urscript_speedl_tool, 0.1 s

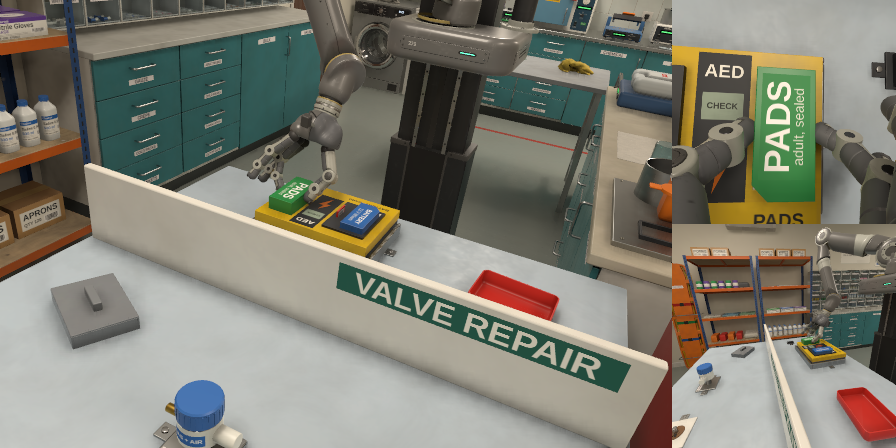R -34 507 1079, -28 87 -40, -89 -8 45, 50, tips 0 -37 176, 30 95 176, 0 36 178, -30 99 175. Base. Camera 1415, 5 48 88, 99 -11 0

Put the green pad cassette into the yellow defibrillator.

speedl(in_tool([0.006, -0.004, -0.006, -0.01, 0.09, 0.00]), a=5)
rq_move(196)
set_thumb([0.000, 0.000, 0.000])
set_index([0.000, 0.000, 0.000])
set_middle([0.000, 0.000, 0.000])
set_ring([0.000, 0.000, 0.000])
set_base([0.000, 0.000, 0.00])
